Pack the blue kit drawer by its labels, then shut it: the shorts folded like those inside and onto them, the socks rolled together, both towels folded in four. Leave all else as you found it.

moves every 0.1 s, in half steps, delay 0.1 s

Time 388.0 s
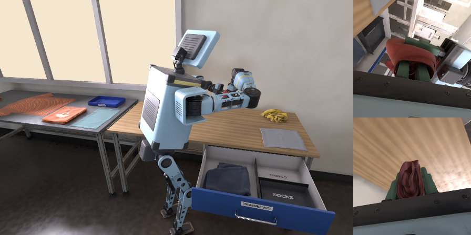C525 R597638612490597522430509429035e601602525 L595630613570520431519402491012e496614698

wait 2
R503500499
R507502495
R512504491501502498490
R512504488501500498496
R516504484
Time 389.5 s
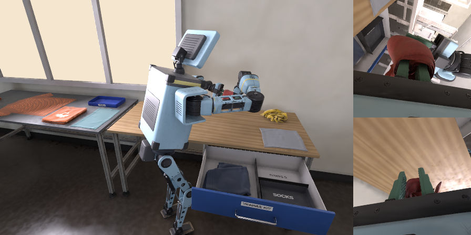C525 R608642601491597522430510430027e603604515 L596630613570520431520402492013e496614698

R521504480
R517504482
R514504485
R512504488
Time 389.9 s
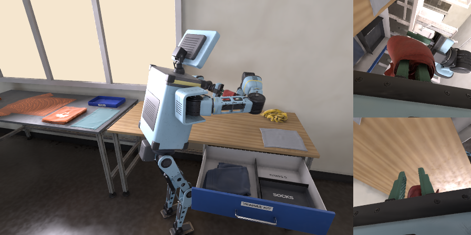C525 R612643597491597522430510430027e603605511 L596630613570520431520402492013e496614698

R509502492
hold
hold
hold
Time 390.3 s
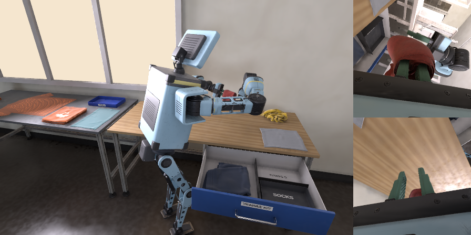C525 R613643596491597522430510430027e603606510 L596630613570520431520402492013e496614698

hold
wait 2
R495500504502500501515 L500500500500500500497
R489498510502500501540
R482496515500500500538e498490511 L500500500500500500497
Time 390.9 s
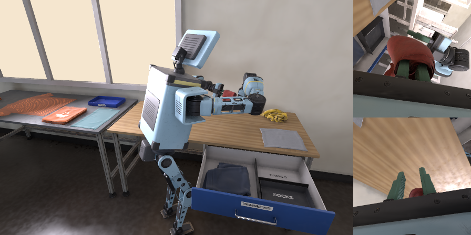C525 R612643597491597523430510430045e603606511 L596630613570520431520402492010e496614698

R478494517498500499540
R475492520500500500540
R473494523500500500536
R471492525
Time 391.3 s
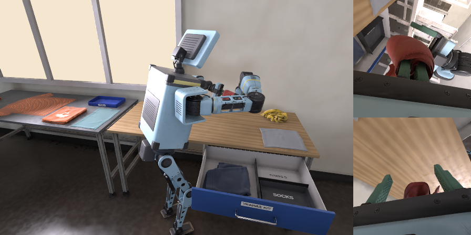C525 R607642601491597523430510430096e603604513 L596630613570520431520402492009e496614698

R471492525
R470492524
R471492522
R474494522
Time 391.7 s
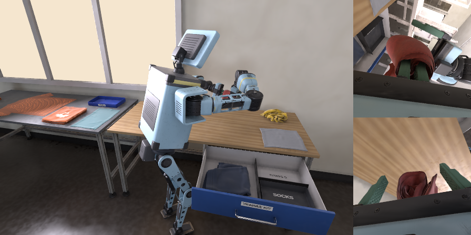C525 R600640607491597522430510430110e602603520 L596630613570520431520402492009e496614698

R477494519
R482494515
R487496511
R493498508
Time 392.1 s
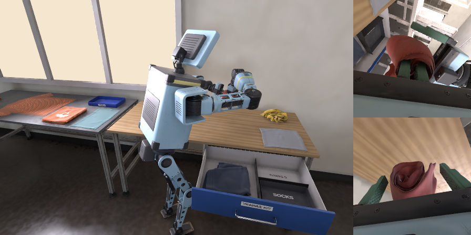C525 R596639610491597522430510430110e602602523 L596630613570520431520402492009e496614698

R498500503500500500480
hold
R502500501500500500464
hold
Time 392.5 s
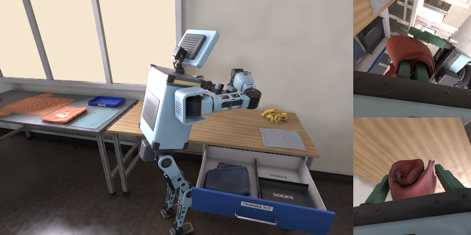C525 R596639611491597522430510430085e601602524 L596630613570520431520402492009e496614698

R502500501500500500490
R503500502500500500490
R503500502500500500490
R502500501500500500490
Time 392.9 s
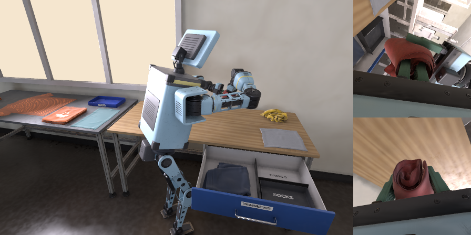C525 R596639611491597522430510430058e601602524 L596630613570520431520402492009e496614698

R501500503500500500490
R501500503500500500490
R502500501500500500490
R502500501500500500490
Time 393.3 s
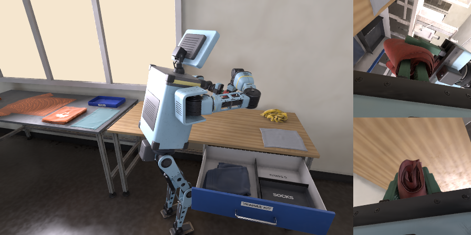C525 R597638612491597522429510430039e601602525 L595630613570520431520402492009e496614698

R500500500500500500490
R498500499500500500490
R498500499503500499490
R498500503503500499490
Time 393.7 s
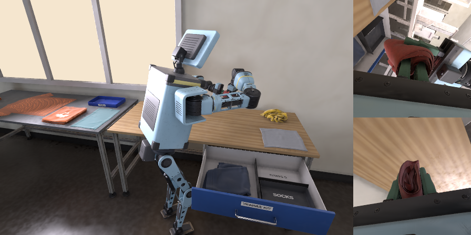C525 R597639611491597522429510430029e601602524 L595630613570520431520402492008e495614698

R498500503500500500490
R495498504500500500490 L504500498
R495498504503500499490
R495498504503498499490
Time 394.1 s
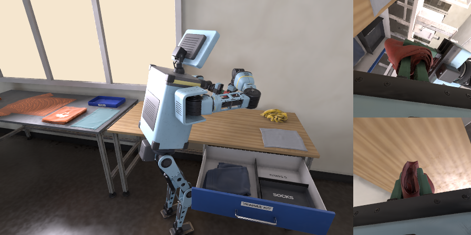C525 R598639611491597522429509430020e601602525 L595630614570520431520402492008e495614699

R495500504502498501490
R497500505500500500491
R496498507500500500491
hold
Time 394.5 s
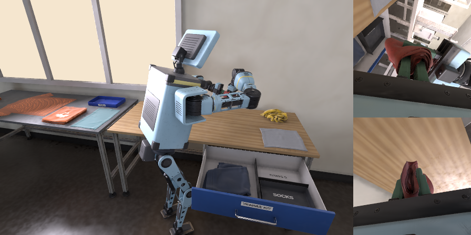C525 R598639611491597522430509430018e601602525 L595630614570520432520402492008e495614699

hold
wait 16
R499500502 L502502492498500499504
R504502498
R507502492
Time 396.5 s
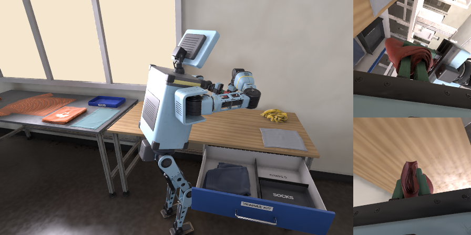C525 R598639611491597522430509429017e601602524 L595630614571519432520402493011e495614698

R512502488
R516506484
R521506480
R525506477e505498475
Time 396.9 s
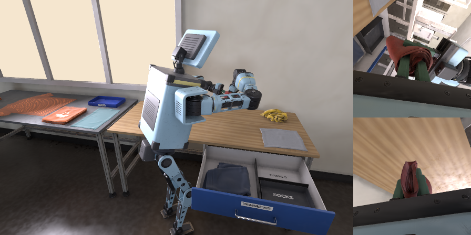C525 R600639609491597522430510429016e602603522 L596630613570519431520402493012e496614698

R525506477
R522506478
R521504480
R521506480
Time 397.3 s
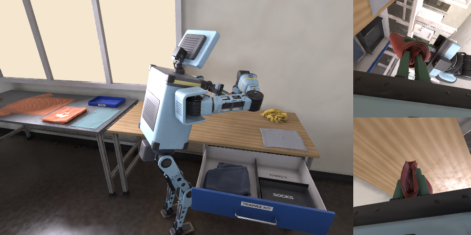C525 R606641603491597522430510429016e603604516 L596630613570519432520402493012e496615698

R522506478 L500500500
R521506480
R520506482
R517504482
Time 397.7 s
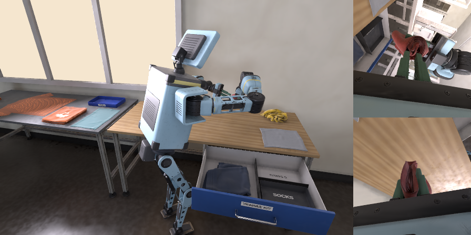C525 R610642599491597522430510430016e603605512 L596630613570519432520402493012e496615698

R514504485
R512504488
R510502492
hold
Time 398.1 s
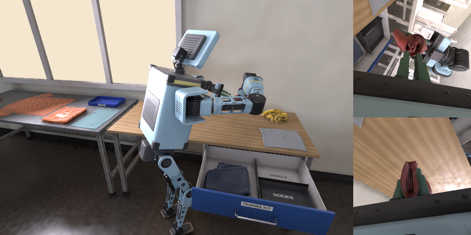C525 R613643596491597522430510429016e603605510 L596630613570519432520402493012e496615698

hold
hold
hold
R500508500 L500508500e500516500
R500526500501500503500e507546504 L500524500501502503500e498558499
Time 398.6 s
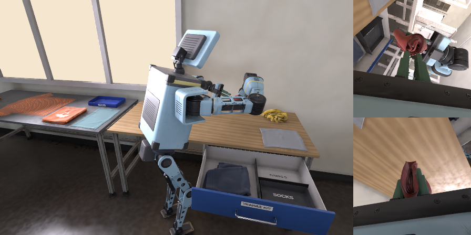C525 R614643595491597522430510429016e603605510 L596630613570519432520402493012e496615698

R500544500e511584509 L502542501500502504500e501596498
R502554501499500502500e514596513 L502552501e502612497
R500552500e512594512 L500552500e501612494
R498544499e510582511 L498544499e501598494
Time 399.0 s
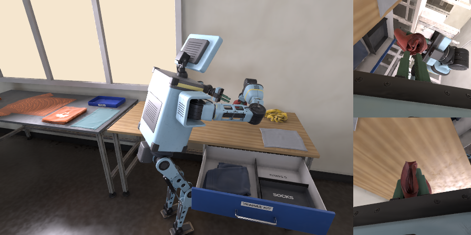C525 R614656596489597522430508429016e606626512 L596642613569521431522403493012e496639698

R501536498e508568509 L501534498e505582496
R501534498e508562510 L501532498e506576494
R500534500e506562510 L500534500e504576493
R500532500501500498500e505562512 L500532500501500498500e503576490
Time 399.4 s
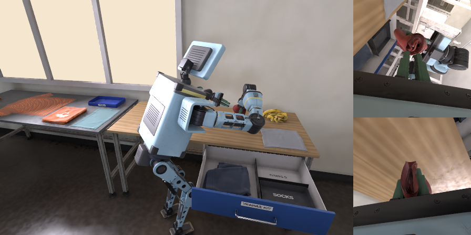C525 R614663595490597522430508429016e607637513 L596649613569521431522403493012e497653697

R500530500e502562513 L500530500e505576487
R500524500e502558517 L500524500499500497500e506574485
R500510500501500498500e501544519 Le509560484
Re498522511 L501500498501498498500
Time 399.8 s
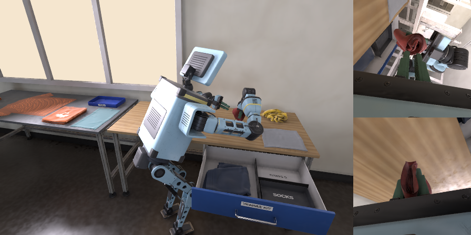C525 R614669595491597523430510429016e608653517 L596655613570520431521402493012e498673693

hold
R500500500 L501500503500500500500
hold
R500502500 L500502500
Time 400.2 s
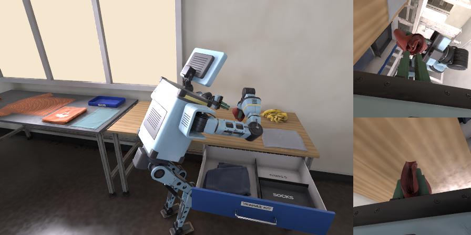C525 R614668595491597523430510430016e608653517 L596655613570520431520402493012e498672693

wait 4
E496502
E476511
E445525
E413540
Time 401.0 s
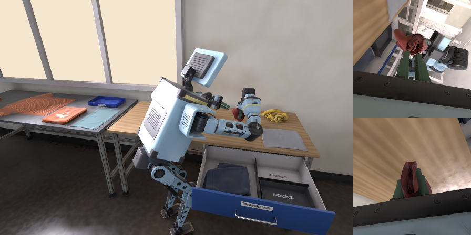C525 R614668595491597523430510429016e608653517 L596655613570520431520402493012e498673693

E392550
E390551
E408543
E441527
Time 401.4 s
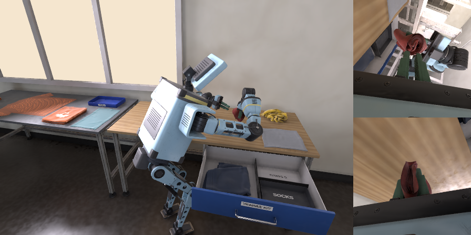C525 R614668595491597523430510429016e608653517 L596655613570520431520402493012e498673693

hold
hold
hold
hold
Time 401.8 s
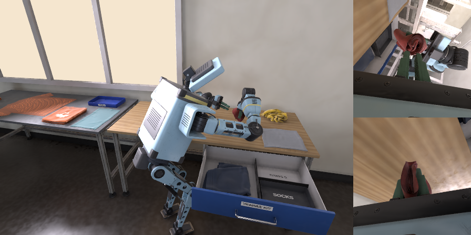C525 R614668595491597523430510429016e608653517 L596655613570520431520402493012e498673693

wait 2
R503500490500498498500 L498498500502502500500
R505500477e505492473 L494496503506506499505
R508500469500498498500e507482459 L495496505508508499500
R510500467500496496500e506478453 L495496505510510499500
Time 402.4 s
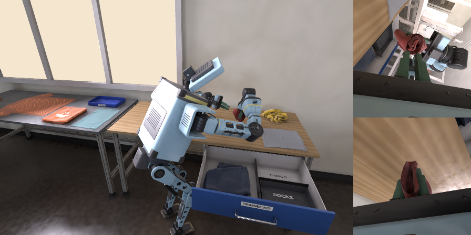C525 R614668592492597522431511429016e609652512 L595655614568521430520403489017e498671694

R512500462502494496500e506474447 L493496505512510499500
R513502456502494496500e503474443 L491496507512512499500
R516502450499494494500e500470437 L489496507512514497500
R518504445499494494500e496474438 L489494507514514496500
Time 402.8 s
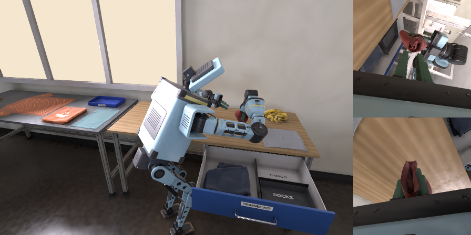C525 R617669584494597523434513426015e610647503 L593654615563526427518403481017e499668696

R519504439499494494500 L487496510514514498500
R520506435499494492500 L485494512516516498505
R524508431499492492500 L485496512518518498500
R525510426499490492500 L486496514520520498500
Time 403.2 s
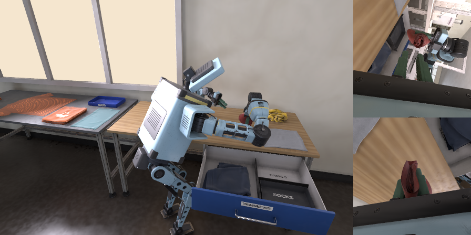C525 R621670571498598522438516423015e608644489 L590653617555533423513406469022e500665697

R527512426499490492500 L484496514520520498500
R527512426499492492500 L482498516520522496500
R527514426499492492500 L480500519522522495500
R527514426499492492500 L480498519524522497504
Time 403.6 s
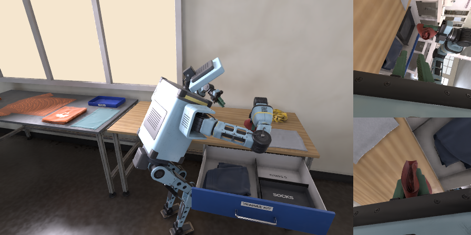C525 R627672555503598522444519419015e602645475 L587652620543543421504412453022e501661698

R530516428499492490500e464488440 L480498519524522497500
R530518428499490490500 L480500519522524497500
R530518428501490492500 L480502521522524497500
R530522428501492492500 L480502521524522497504
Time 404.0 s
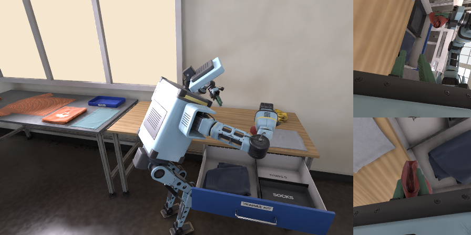C525 R634676536508597521452523415015e592643458 L581651625530558424490422438026e504655699

R530522430499492492500 L480500519524522497500
R528522432499490492500 L480502521522522497500
R528524432499490490500 L483504522522522497500
R530528432499492490500 L483502522522524495504
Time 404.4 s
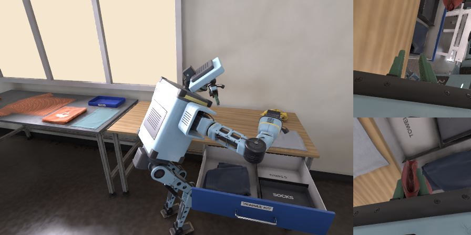C525 R640681521513597522459525412015e584640449 L577652629519570431477435428030e507650699

R530530432499492492500 L480502521524524495500
R530532434501492492500 L480504521524522497500
R529534436501490490500 L483504522522522497500
R529536436499490490500 L483504524522522497504
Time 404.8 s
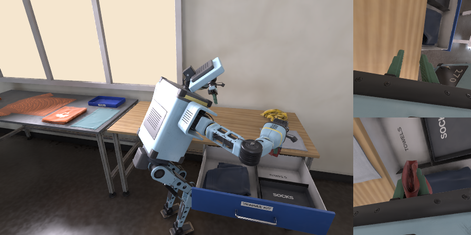C525 R647688505518596522466527410015e578638443 L573653634510580441461449423034e509647699

R527540438499492492500 L481504524524522497500
R527544440499492492500 L481504523524524497500
R525548445499490490500 L483504522522524497500
R524552447499492490500 L483504524522522497504e497472506
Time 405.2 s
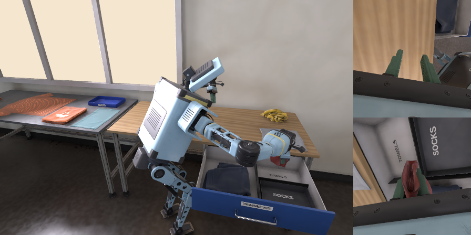C525 R652696493522595523473528408015e575637441 L569653638504588453448462423038e510644699

R522558453501494494500 L483504524522522495500e491460509
R519564459502496496500 L483504522522522495500e487460510
R514570468 L484504520520520498500e489460507
R511572476498498498500 L487504522520518498504e491464505
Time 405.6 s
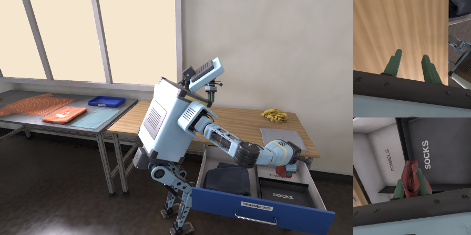C525 R658711482525594524479530407015e575641442 L565654644500596471433478429042e508634701

R506562487 L488502520518518498500e491468505
R502550496 L488502518516518498500e492470503
R500546500e509512509 L488504518516516498500e488470503
R500544500 L490502515514514496500e486470504
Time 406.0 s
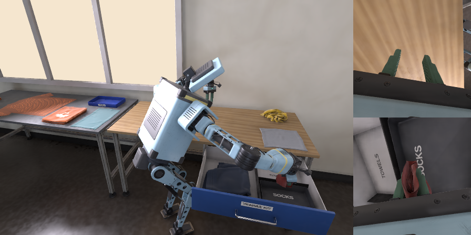C525 R659723479526594523480529406015e577645443 L562655648498598482424487436046e506629702

R500544502 L492502513512512497500e492480501
R498546502 L492502513512512499503
R498546500 L492504513512512499500
R500546500502500500500 L493502511510510499500e496490500
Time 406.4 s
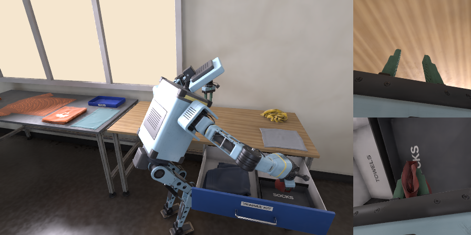C525 R659734479526594523480529406015e579649447 L560656651499600494417496444049e504625702

R500544500 L495502509508508499500e492480501
R498540500 L497500506506506499500e492480501
R500530500 L498500504504504500500
R500524500
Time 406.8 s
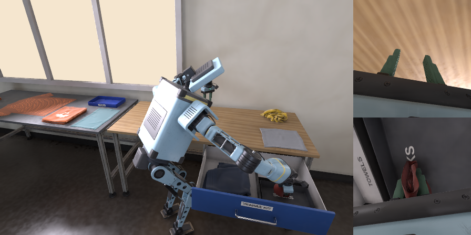C525 R659743479526594524479530407015e581654449 L559656653500600499414500448049e503621703

R500516496
R497512492
R496510486
R496512484
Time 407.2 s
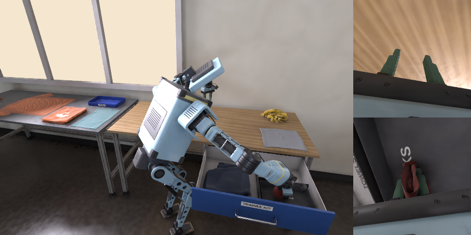C525 R658747478526594524479530407015e580656450 L559656653500600500414500449049e503621703

R496512486
R497510490
R499506494
hold
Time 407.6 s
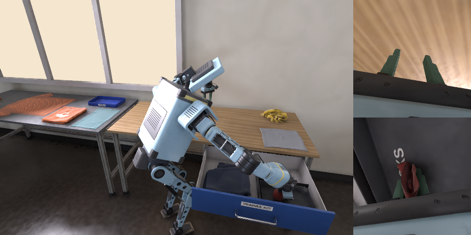C525 R658749475526594524479530407015e580657450 L559656653500600500414500449049e503621703

hold
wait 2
R500500500500498500514
R500500500500500500507
hold
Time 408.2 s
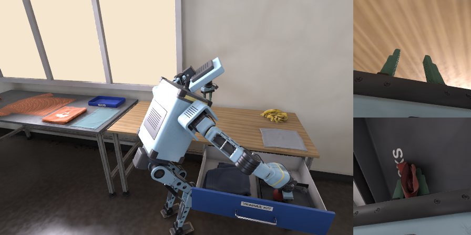C525 R658749475526594524480530407025e580657450 L559656653500600500414500449049e503622703

hold
R500500500500498500509
hold
hold
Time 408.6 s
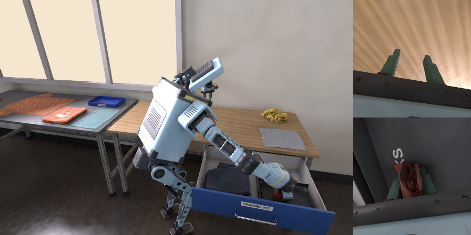C525 R658749475526594524480530407032e580657450 L559656653500600500414500449049e503621703

hold
R500500500500500500512
hold
R500500500500500500514
hold
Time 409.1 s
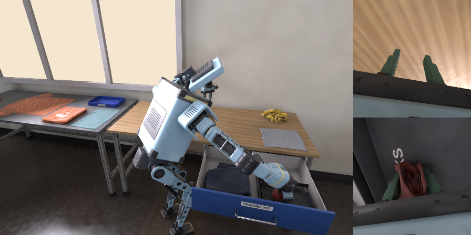C525 R658749475526594524480530407051e580657450 L559656653500600500414500449049e503621703

hold
hold
R500500500500500500514
hold
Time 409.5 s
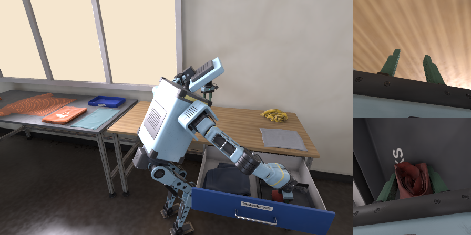C525 R658749475526594524480530407058e580657450 L559656653500600500414500449049e503621703

hold
hold
R498504500500500500514
hold
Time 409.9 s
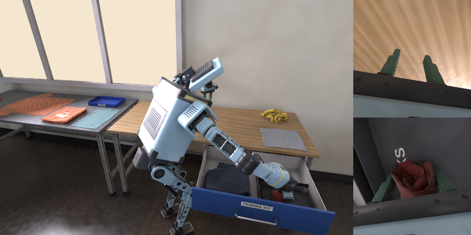C525 R658749475526594524480529407072e580657450 L559656653500600500414500449049e503621703

hold
hold
R498508500
R506506497
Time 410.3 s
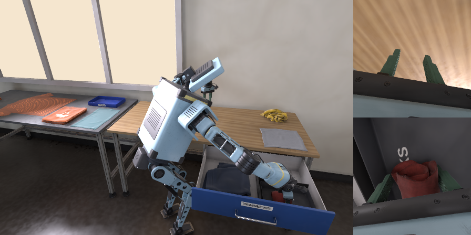C525 R658749475526594524480529406085e580656450 L559656653500600500414500449049e503622703

R514506496
R523504493
R529502492
R537500491
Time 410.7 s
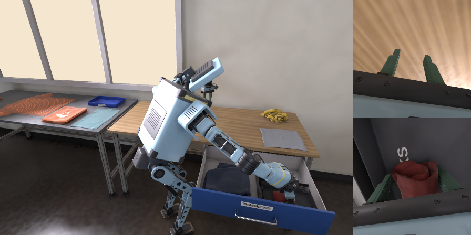C525 R661748474525594523480529406086e582659453 L559656653500600500414500449049e503622703

R537500493
R532498494
R530492494
R522466495498500502500
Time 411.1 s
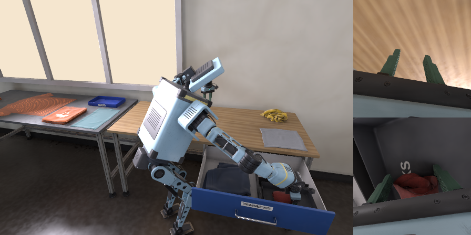C525 R669748472525594524480529406086e587662459 L559656653500600500414500449049e503621703

R512440497497500506500
R502428498495500509500 L498500500
R494430501497498508500
R488430503497498508500
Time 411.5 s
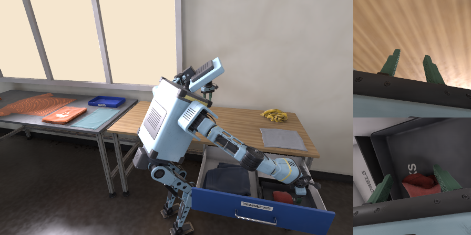C525 R671737472522595522479526406086e588657457 L559656653500600500414500449049e503621703

R486428504497500508497
R485430506497500508507e494460481
R481430506495500509493
R479430507495498509500
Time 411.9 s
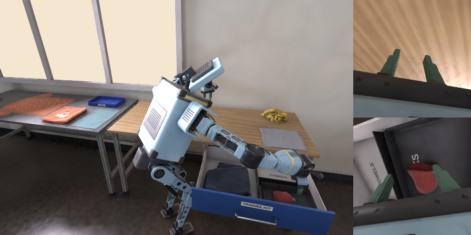C525 R668722473516597520478523405083e586649452 L559656653500600500414500449049e503621703

R479432507497498510489
R481430506497500510500
R480432504497500508495
R482440504497498506500
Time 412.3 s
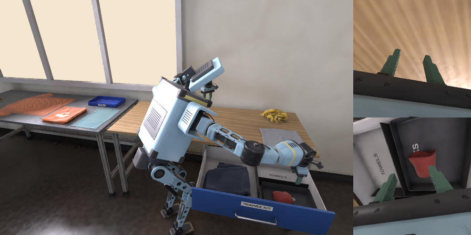C525 R663704474508598516476518405063e584641448 L559656653500600500414500449049e503621703

R484450504499498506497
R488460501499500506500
R492470501498500504500
R496484502
